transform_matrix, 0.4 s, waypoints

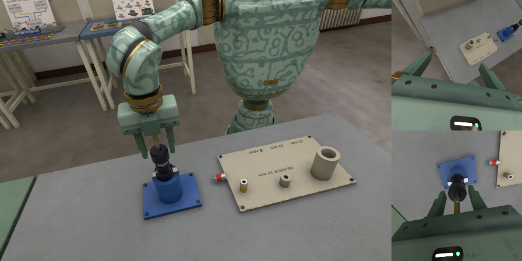R 570 -421 1025, 0 -1 -100, -12 99 -1, 50. L 437 225 1224, 56 -38 -73, -55 -84 2, 110. Base. Camera 943 -341 1363, -78 2 -62, 9 99 -9
right matrix: -0.993 -0.121 -0.004 0.570 -0.121 0.993 -0.014 -0.421 0.005 -0.013 -1.000 1.025; gripper: 0.050
left matrix: 0.619 -0.546 0.565 0.437 -0.391 -0.838 -0.382 0.225 0.681 0.016 -0.732 1.224; gripper: 0.110
base: 0.000 0.000 0.000

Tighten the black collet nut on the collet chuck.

right matrix: -0.624 -0.781 -0.002 0.571 -0.781 0.624 -0.011 -0.421 0.010 -0.005 -1.000 1.025
left matrix: 0.618 -0.546 0.565 0.437 -0.391 -0.837 -0.382 0.225 0.682 0.016 -0.731 1.224
